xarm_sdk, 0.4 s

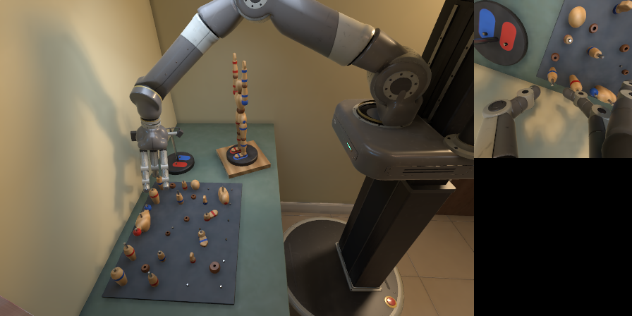R 766 -57 124, 16 5 -99, -31 95 0, 42, tips 0 -36 176, 30 123 158, 0 29 178, -30 123 158. Base. Camera 432 596 692, 4 -77 -63, -100 -2 -4
arm.set_servo_cartesian([766.3, -57.4, 123.6, 179.9, 9.7, -162.1])
arm.set_gripper_position(235)
arm.move_thumb(0.0, -36.4, 176.0)
arm.move_index(30.3, 123.4, 158.2)
arm.move_middle(0.0, 29.0, 178.0)
arm.move_ring(-30.3, 123.4, 158.2)
base.move(0.0, 0.0, 0.0)

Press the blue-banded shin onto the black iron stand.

arm.set_servo_cartesian([766.5, -57.5, 120.9, 180.1, 10.1, -162.1])
arm.set_gripper_position(143)
arm.move_thumb(0.0, -29.2, 175.1)
arm.move_index(30.3, 123.1, 158.3)
arm.move_middle(0.0, 23.3, 176.4)
arm.move_ring(-30.3, 123.1, 158.3)
